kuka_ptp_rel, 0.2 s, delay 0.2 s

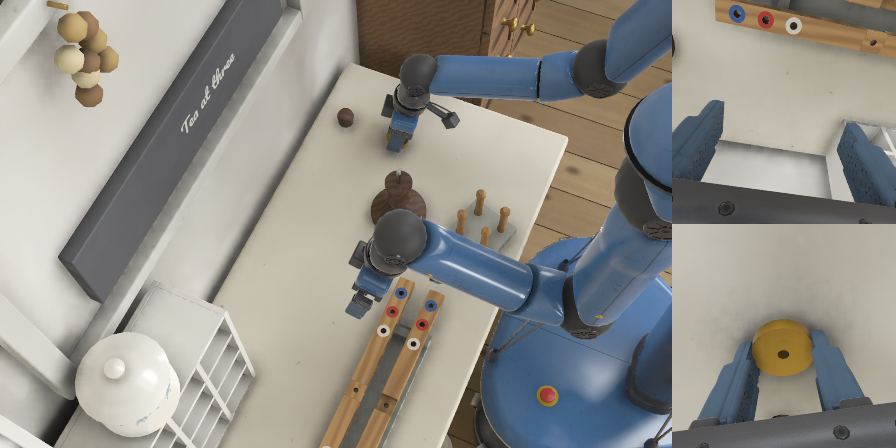R joints -13 16 65 -1 -69 1, 556 -111 681, 19 3 -98, -20 98 0, 44. L joints 15 -2 127 4 -111 -13, 430 297 898, 25 0 -97, 0 100 0, 94. Torso joints 662. Base. Camera 157 808 2239, 24 -39 -89, -90 -42 -6

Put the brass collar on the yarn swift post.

R: PTP_REL {A1 -0.21, A2 -1.13, A3 6.58, A4 -0.04, A5 -5.44, A6 0.16}
R: GRIP(35.0)
